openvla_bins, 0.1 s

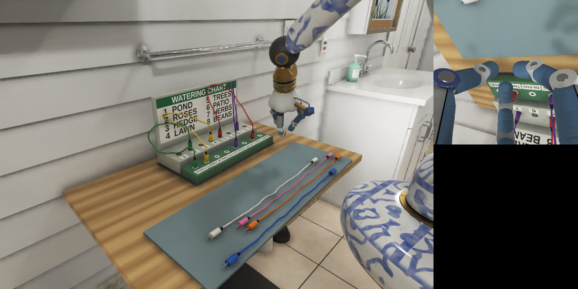R 210 -50 840, 18 70 69, -98 17 8, 19, tips 0 -18 146, 15 9 146, -15 8 146. Base. Camera 446, -1 -91 -42

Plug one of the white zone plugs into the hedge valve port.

139 133 127 127 119 108 35 128 127 129 129 128 129 126 130 129 128 128 128
